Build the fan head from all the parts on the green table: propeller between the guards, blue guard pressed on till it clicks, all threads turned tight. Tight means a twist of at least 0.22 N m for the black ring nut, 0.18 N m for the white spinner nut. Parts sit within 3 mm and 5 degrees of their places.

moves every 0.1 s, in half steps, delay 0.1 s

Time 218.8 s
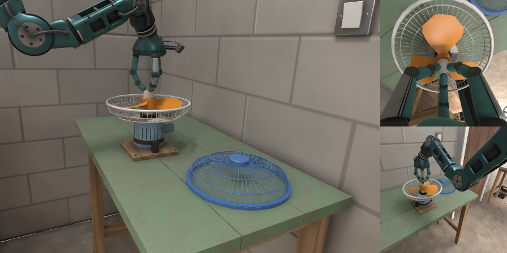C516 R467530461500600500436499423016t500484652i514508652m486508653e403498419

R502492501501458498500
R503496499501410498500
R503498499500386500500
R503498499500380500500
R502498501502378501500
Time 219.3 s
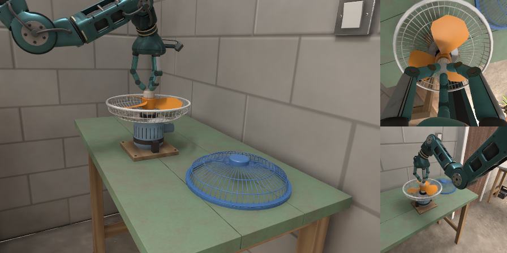C516 R467529461500600499480499402016t500484652i514508652m486508653e408495418

R502502501502386501500
R501508503502426501500
R499514502500478500500
R500510500500544500500
R500510500500594500500
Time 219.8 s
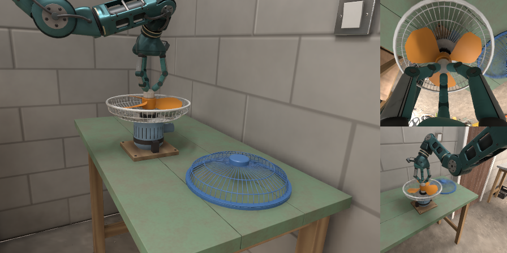C516 R467530462500600500554500416016t500484652i514508652m486508653e418487420

R500510500500620500500
R499508502500626500500
R499508502500626500500
R499508502501616498500
R501500503501576498500
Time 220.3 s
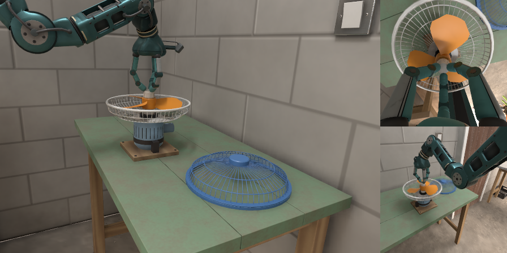C516 R467530461499600499460499408016t500484652i514508652m486508652e406497418

R501494503501532498500
R502494501
hold
hold
hold
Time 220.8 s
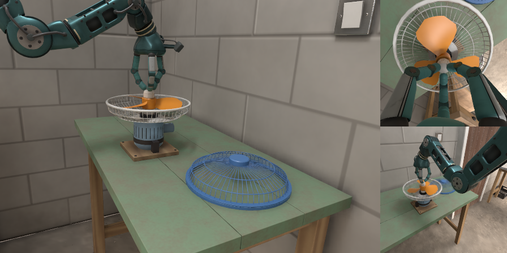C516 R467529462500600500432500427016t500484652i514508652m486508653e403498419

R500498500
hold
R502498501
hold
R500498500
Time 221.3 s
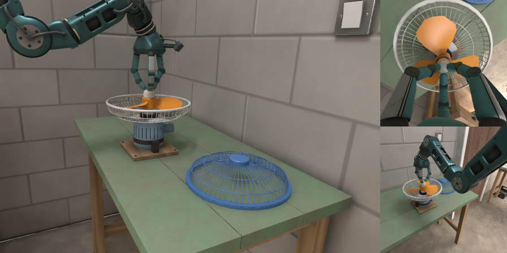C516 R467529462500600500432500427016t500484652i514508652m486508653e403498419

hold
hold
R498500499500450500500
R498502499500402500500
R503502499500382500500
R502500501500380500500
